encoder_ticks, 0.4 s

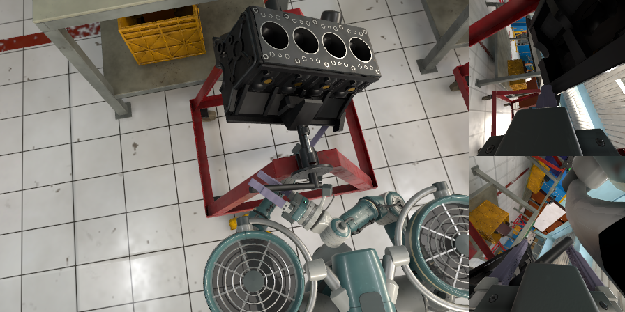R joints 89 -7 -58 103 16 -69 -62, 368 198 786, 71 70 7, -39 31 87, 80. L joints 68 14 -86 58 66 28 97, 557 -63 561, 65 -72 26, -18 20 96, 0. Torso joints 23. Camera 160 241 1690, 30 1 -96, -16 -98 -6
3061,1968,1384,3225,2226,1267,1345,80,2821,2208,1072,2705,2797,2366,3146,0,23

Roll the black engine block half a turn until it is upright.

3076,1985,1388,3212,2311,1287,1247,80,2771,2199,1129,2708,2796,2372,2977,0,23
